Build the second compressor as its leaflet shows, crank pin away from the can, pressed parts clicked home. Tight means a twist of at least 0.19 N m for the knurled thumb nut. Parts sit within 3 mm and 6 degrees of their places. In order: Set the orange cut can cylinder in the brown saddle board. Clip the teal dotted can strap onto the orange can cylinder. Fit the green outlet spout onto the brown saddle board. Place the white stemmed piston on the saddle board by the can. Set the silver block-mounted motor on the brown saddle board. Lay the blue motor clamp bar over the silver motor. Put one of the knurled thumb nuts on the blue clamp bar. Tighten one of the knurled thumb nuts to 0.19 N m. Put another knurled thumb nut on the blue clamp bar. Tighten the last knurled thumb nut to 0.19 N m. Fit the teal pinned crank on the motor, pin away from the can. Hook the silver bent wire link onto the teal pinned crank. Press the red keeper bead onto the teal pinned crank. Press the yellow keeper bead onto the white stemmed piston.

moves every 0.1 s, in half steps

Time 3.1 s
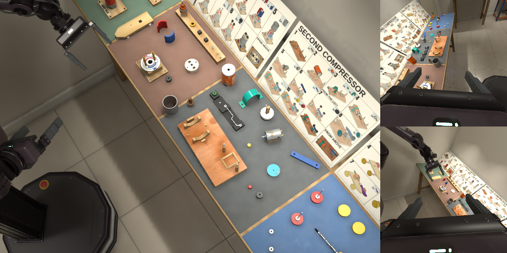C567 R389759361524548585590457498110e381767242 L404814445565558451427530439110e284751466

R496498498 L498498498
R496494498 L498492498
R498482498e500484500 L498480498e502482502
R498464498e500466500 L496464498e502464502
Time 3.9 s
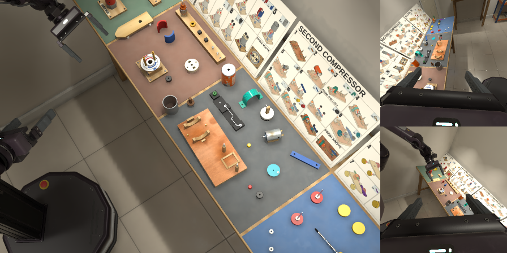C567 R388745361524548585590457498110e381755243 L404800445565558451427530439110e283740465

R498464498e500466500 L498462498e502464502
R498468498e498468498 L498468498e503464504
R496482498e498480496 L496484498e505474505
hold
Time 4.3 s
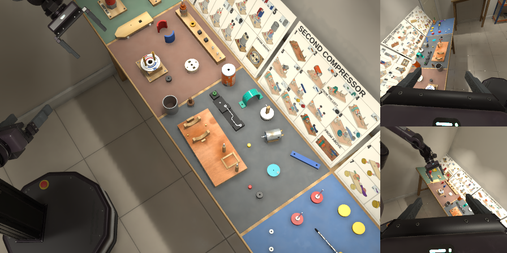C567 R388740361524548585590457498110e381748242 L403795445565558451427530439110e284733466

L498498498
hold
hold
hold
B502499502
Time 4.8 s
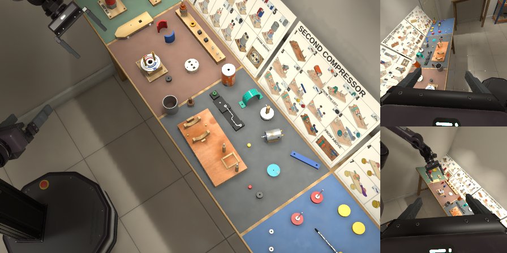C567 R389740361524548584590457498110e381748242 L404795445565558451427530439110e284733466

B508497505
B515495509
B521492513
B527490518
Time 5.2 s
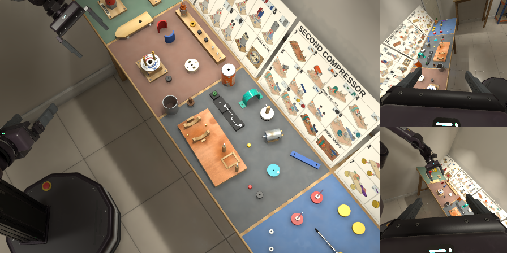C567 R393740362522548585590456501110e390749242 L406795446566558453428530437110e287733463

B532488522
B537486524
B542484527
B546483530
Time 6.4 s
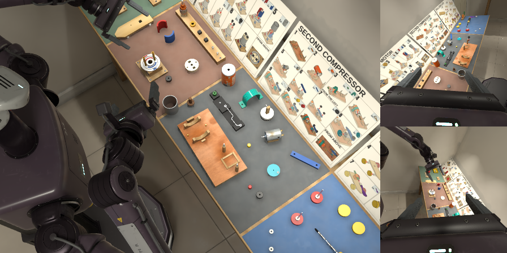C567 R454740372496548588586457527110e484748257 L442795456577558474450530419110e321733437

B552482534
B549483533
B545484530
B540485527
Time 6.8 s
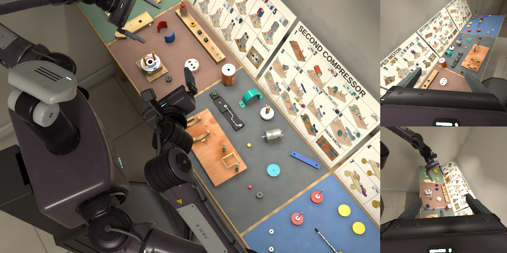C567 R473740380487548587583457536110e515748268 L452795462579558482458530414110e334733431

B535487523
B531489520
B525491516
B519492513
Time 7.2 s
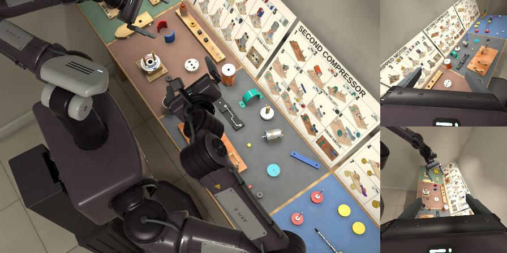C567 R485740385482548586580457541110e534748277 L459795467580558487464530412110e343733428

B512495509
B506498504
hold
hold
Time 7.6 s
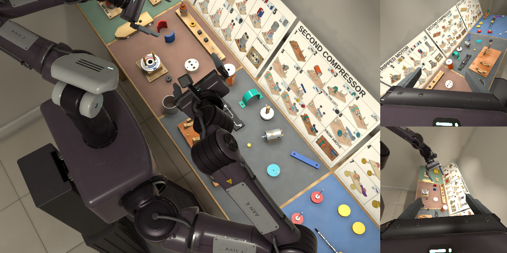C567 R488740387480548586580457542110e539748279 L460795468580558488465530411110e345733427

hold
hold
hold
hold
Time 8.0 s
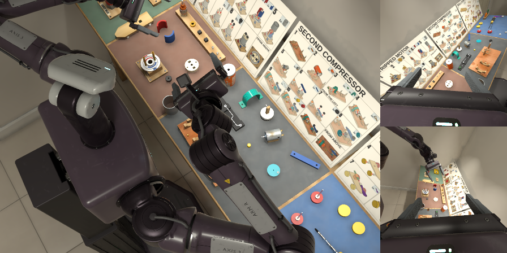C567 R487740387480548586580457542110e538748279 L460795468580558488465530411110e345733428

hold
hold
L505508495498496500466
L517524490496492500500
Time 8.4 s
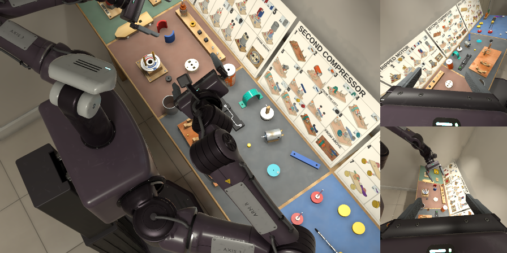C567 R487740387480548586580457542110e539748279 L460796468580558489467529410110e345733428

L534544486494488501500
L544560483492482501500
L553574478490478501500
L559584477490474501500
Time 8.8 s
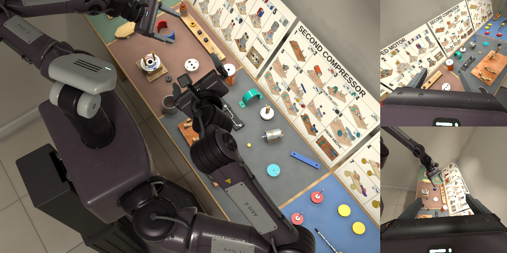C567 R487740387480548586580457542110e539748279 L468807465581558494476524406082e350737437

L561588475488472499500
L561588475488472499500
L559588477488472499500
L561588475488472497500
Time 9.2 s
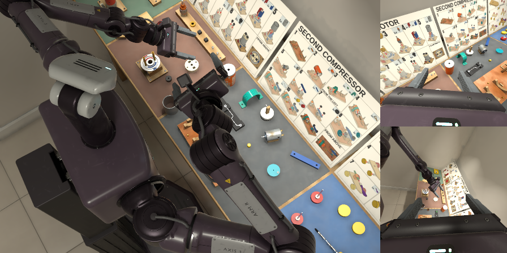C567 R487740387480548586580457542110e539748279 L484829460581558507498513401076e364747453

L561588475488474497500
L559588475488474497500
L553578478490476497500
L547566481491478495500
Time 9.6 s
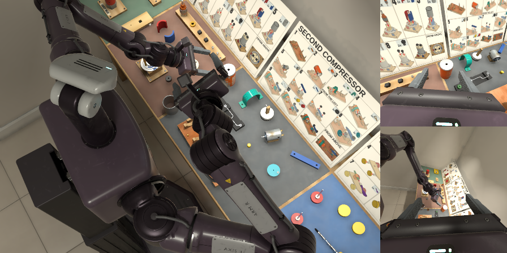C567 R487740387480548586580457542110e539748279 L496847456581557516516505401076e383763464

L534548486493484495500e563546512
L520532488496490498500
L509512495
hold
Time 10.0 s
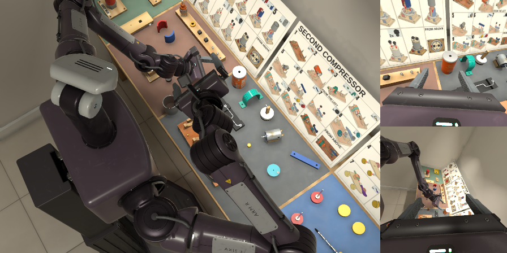C567 R487740387480548586580457542110e539748279 L503856453580556522526500403076e393770465

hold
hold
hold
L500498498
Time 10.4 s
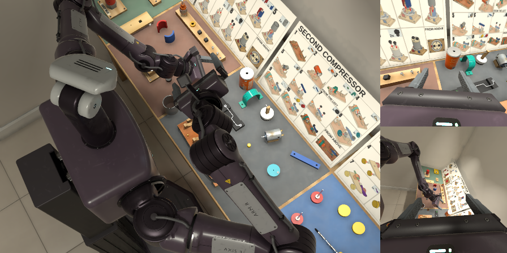C567 R487740387480548586580457542110e539748279 L503856453580556522526500403076e393770465

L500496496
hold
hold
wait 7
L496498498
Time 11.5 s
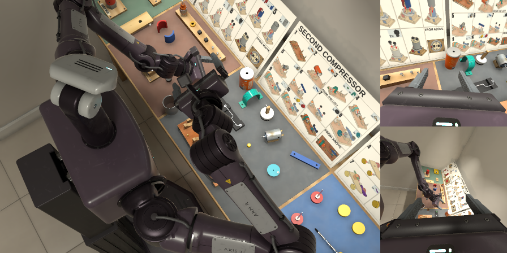C567 R487740387480548586580457542110e539748279 L503856453580556522526500403076e393770465

hold
hold
hold
L515498494
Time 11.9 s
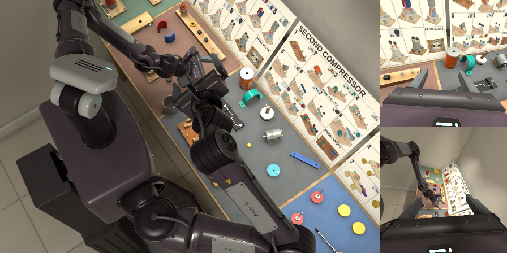C567 R487740387480548586580457542110e539748279 L503856453580556522526500403076e392770465

L534498488
L553498482
L565500482
L557500483
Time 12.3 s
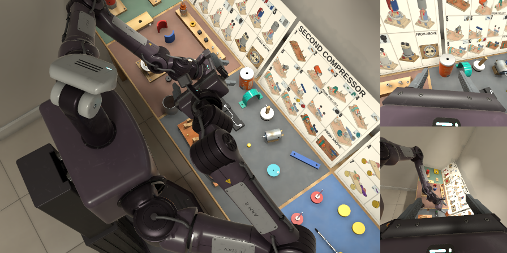C567 R488740387480548586580457542110e539748279 L516856450580556522526500403076e401774465

L538498486500500502500
L517496492
L502496496
hold
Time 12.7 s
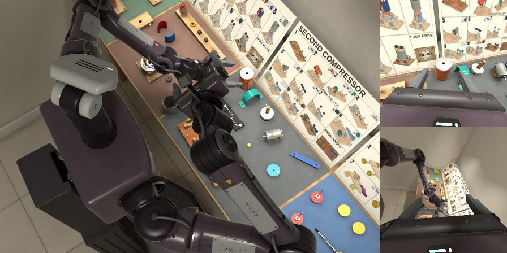C567 R487740387480548586580457542110e539748279 L519856449580556522526500403076e405776465

hold
R500500498
hold
hold
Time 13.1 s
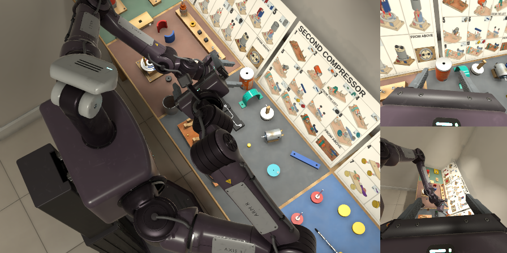C567 R488741387480548586580457542110e539748279 L519856449580556522526500403076e405776465

hold
L506506501
L516516502
L530528506
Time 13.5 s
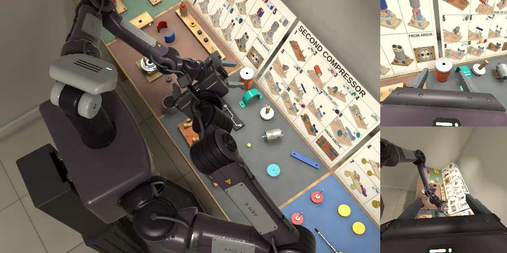C567 R487740387480548586580457542110e539748279 L522859449580556522526500403076e407777465

L537534509
L534534506500500498500
L526532505
L516528504
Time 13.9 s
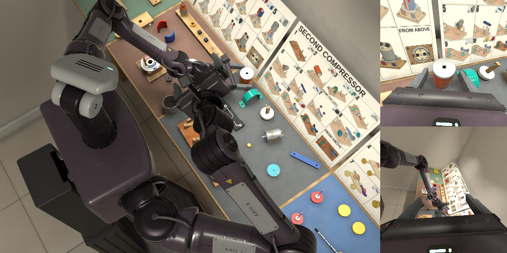C567 R488741387480548586580457542110e539748279 L529867452580556522526500403076e415783463

L510518501
L506512499
L504508500
hold
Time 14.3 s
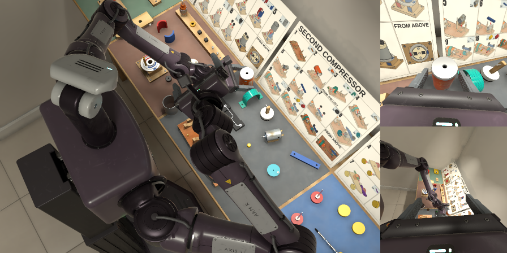C567 R488740387480548586580457542110e539748279 L531870452580556522526500403076e417785461

hold
L498498498500500500460
L498498498500500500460
L498498498500500500460
hold
L498498500500500500460
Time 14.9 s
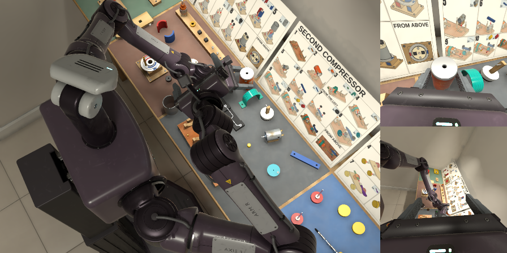C567 R488741387480548586580457542110e539748279 L531870452580556521526500403062e418785461

L498498500500500500460
L498498498500500500490
L498498498500500500490
L498498498500500500490
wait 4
L500492498
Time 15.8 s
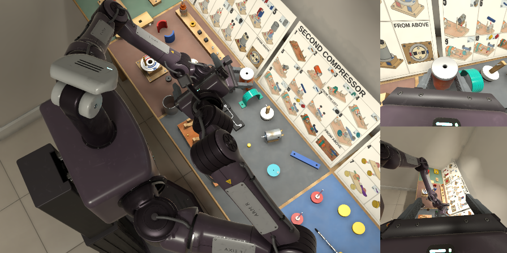C567 R488741387480548586580457542110e539748279 L531870452580556521526500403052e417785461

L498482498
L496464498498498500500
L493446493492496501500
L486426486484494502500e472456519
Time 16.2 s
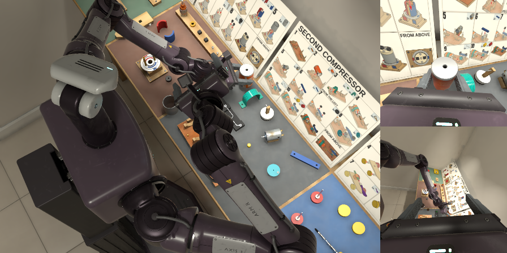C567 R488741387480548586580457542110e539748279 L530862451580557521527497404052e414781463

L478412479476492501500
L469410470463488504500
L462416461453484506500
L457436454446480510500
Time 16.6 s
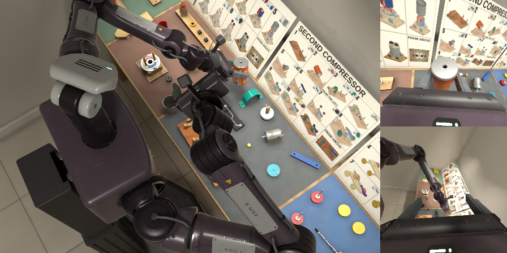C567 R487740387480548586580457542110e539748279 L523842444576564510538468413052e404771467

L450462448438474515500
L446484443433468518500
L443498439431464522500
L439504436430462526500
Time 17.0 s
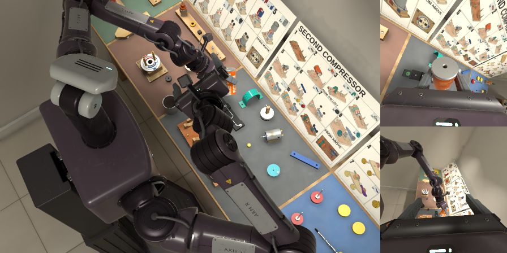C567 R488741387480548586580457542110e538748279 L512838433567574495559442444052e398767467

L437504436432462530500
L439504436435460534500
L439504438439458539500
L439508438443458541500e504498500
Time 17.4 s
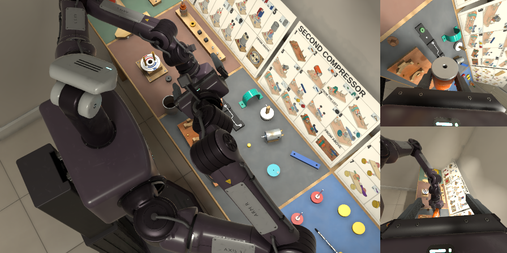C567 R487741387480548586580457542110e539748279 L499839420552581475584445497052e395766466

L441514440446458544500e508500501
L446534445454462543500e512514499
L452558450463466538500e516522498
L461576459470472533500
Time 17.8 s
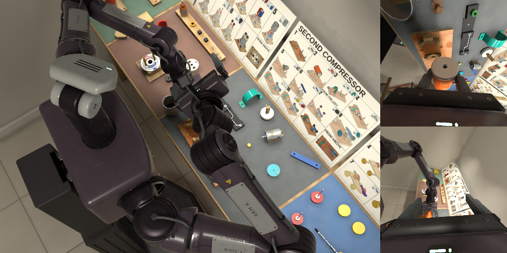C567 R488741387480548586580457542110e539748279 L487847408536584459590480537052e397768466

L469580470477478525500
L477564477486486518500
L486540486493490511500
L493518493497496506500
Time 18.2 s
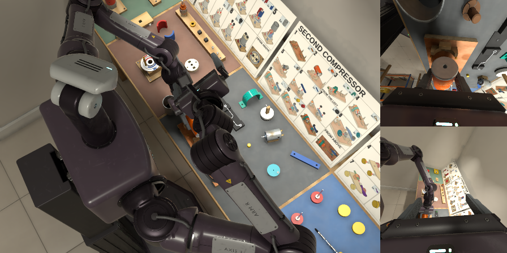C567 R488741387480548586580457542110e539748279 L482862403529583452586499550052e400774465

hold
L498498498500500500500
hold
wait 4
L500508500
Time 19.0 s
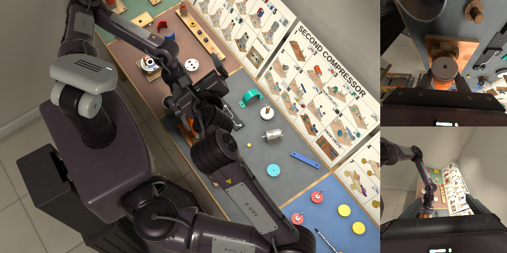C567 R488741387480548586580457542110e539748279 L482862402528583452586500550052e400774465

L500516500
L498516498502500502500
L498512498
L498506498
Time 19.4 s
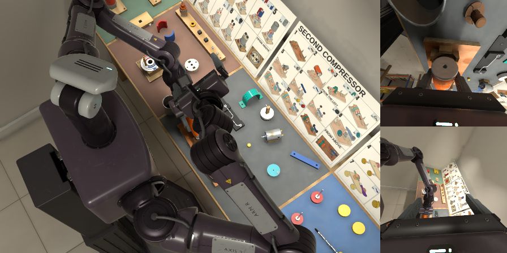C567 R488741387480548586580457542110e539748279 L482866403528583452586500550052e401776465

L498502498
hold
hold
L498502500
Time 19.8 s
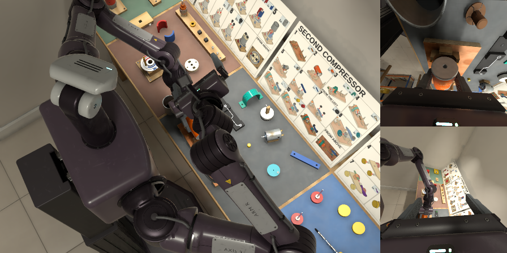C567 R488740387480548586580457542110e539748279 L482866403528583452586500550052e401776465

L500506500
L500512498
L498516498500500498500
L498514498
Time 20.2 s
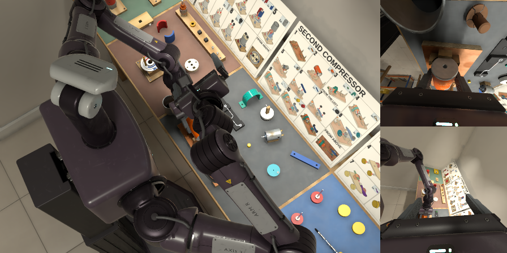C567 R488741387480548586580457542110e539748279 L482869403528583452587500550052e402777464

L498510498
hold
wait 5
L500500500500500500511
hold
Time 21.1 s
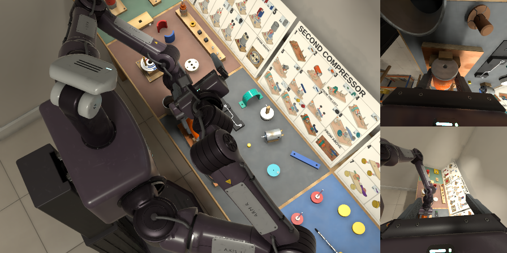C567 R487740387480548586580457542110e539748279 L482870403528583452587500550052e402778464

hold
hold
hold
hold
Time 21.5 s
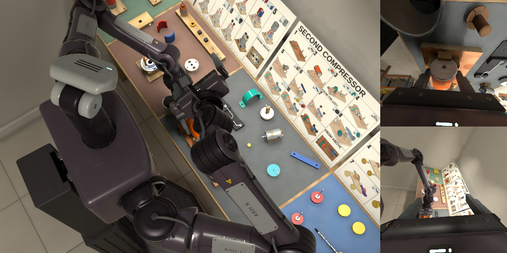C567 R488741387480548586580457542110e539748279 L482870403528583452586500550063e402778464

hold
hold
hold
hold
L496494502
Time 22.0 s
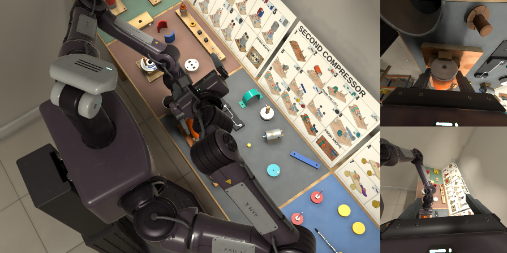C567 R488741387480548586580457542110e539748279 L482870403528583452587500550063e402778464

L494488503
L493476509
L492464515
L497452522502500500500
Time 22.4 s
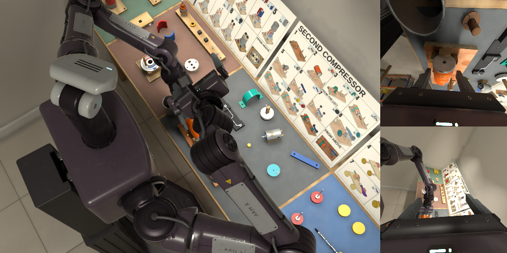C567 R487740387480548586580457542110e539748279 L481864406528583452586500550063e399775465

L509448527504500502517
L530452532507502505500
L554460539513502508500
L575474543515500510500e582502504
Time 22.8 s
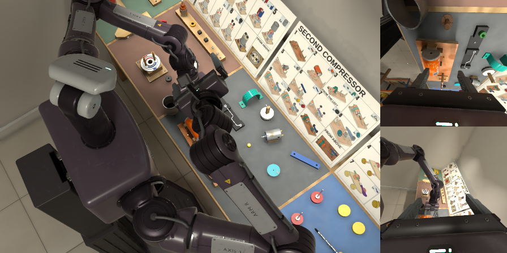C567 R487740387480548586580457542110e539748279 L489854414524588458587500550078e403772466

L589486547517500510500e603504498
L597494548521502511500e614504490
L597500548521502511500e619500480
L595506548521502511500
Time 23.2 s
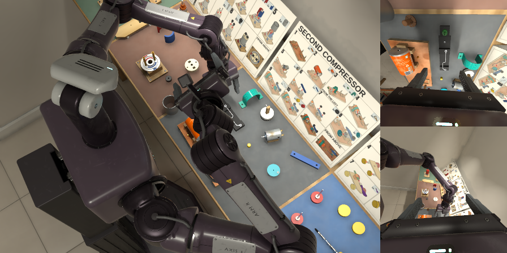C567 R488741387480548586580457542110e539748279 L509854424517594469587500549080e427772464

L591512547521502511500
L582518542519500510500
L568520535515500508500
L547518526512500503500
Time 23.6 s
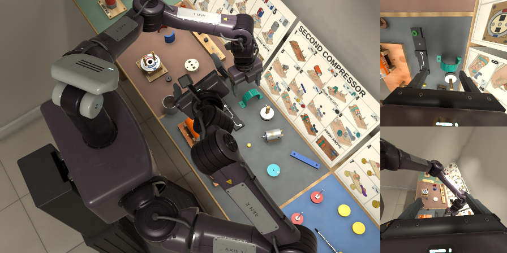C567 R488741387480548586580457542110e539748279 L529858434509598482588501548080e450771455

L528512518508500501500
L511506509504500500500
hold
hold
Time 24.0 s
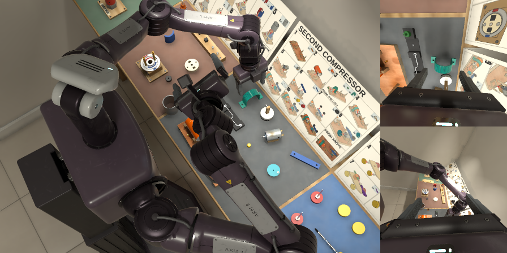C567 R488740387480548586580457542110e539748279 L531859436508598485588500548080e455770451

hold
hold
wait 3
L496500500
hold
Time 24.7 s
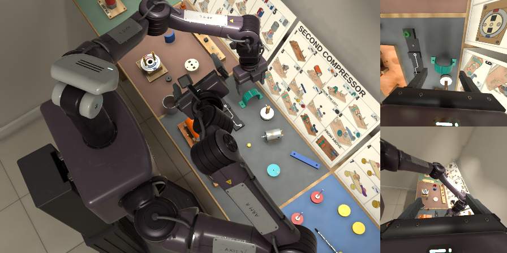C567 R488741387480548586580457542110e539748279 L531859436508598485588500548080e455771451

hold
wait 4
L498508496
L501520494
L501536492
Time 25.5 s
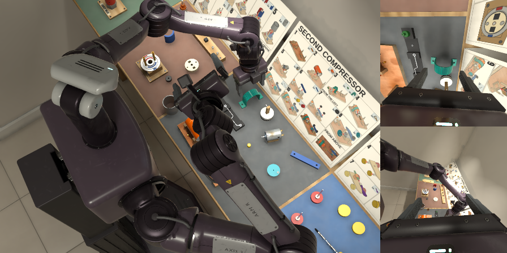C567 R488741387480548586580457542110e539748279 L531861436508598485588500548080e455772450

L501546490
L501544490
L501538492
L499530494
